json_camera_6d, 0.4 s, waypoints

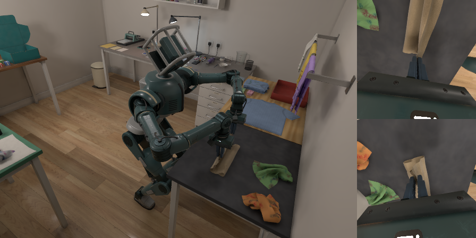R 208 178 1039, 5 82 56, -86 -25 45, 8. L 316 73 1202, -1 87 49, -86 -26 44, 2. Base. Camera 1592, 6 -82 -57
{"right": {"position": [0.208, 0.178, 1.039], "rotation": [-0.508, 0.507, -0.696, -0.860, -0.250, 0.446], "gripper": 0.008}, "left": {"position": [0.316, 0.073, 1.202], "rotation": [-0.513, 0.418, -0.750, -0.859, -0.259, 0.442], "gripper": 0.002}, "base": [0.000, 0.000, 0.000]}

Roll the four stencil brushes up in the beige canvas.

{"right": {"position": [0.251, 0.201, 1.023], "rotation": [-0.514, 0.503, -0.695, -0.854, -0.226, 0.468], "gripper": 0.007}, "left": {"position": [0.357, 0.097, 1.187], "rotation": [-0.514, 0.416, -0.750, -0.857, -0.228, 0.462], "gripper": 0.000}, "base": [0.000, 0.000, 0.000]}
